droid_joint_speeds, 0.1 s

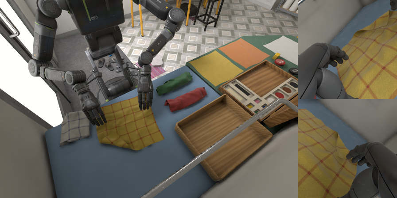R joints 16 39 -25 113 6 -54 41, 529 -244 35, 40 1 -92, 92 3 40, 89, tips 15 -7 124, 21 97 126, 4 97 125, -13 97 122, -28 98 106. L joints 73 25 -97 93 9 -39 76, 566 -27 35, 34 -21 -92, -78 48 -40, 88, tips 16 6 124, 21 -97 126, 4 -97 125, -12 -97 122, -28 -96 106. Torso joints 266. Base. Camera 948 -206 663, -50 28 -82, 52 85 -2

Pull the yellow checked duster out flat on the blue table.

[0.01, -0.01, -0.01, -0.01, 0.00, 0.00, 0.00, 0.10, -0.007, 0.014, 0.005, 0.000, 0.000, 0.000, 0.000, 0.000, 0.000, 0.000, 0.000, 0.000, 0.000, 0.000, 0.000, 0.00, 0.00, 0.00, -0.02, 0.01, 0.01, 0.00, 0.10, 0.001, -0.011, -0.003, 0.000, 0.000, 0.000, 0.000, 0.000, 0.000, 0.000, 0.000, 0.000, 0.000, 0.000, 0.000, 0.000, 0.000, 0.000, 0.00]
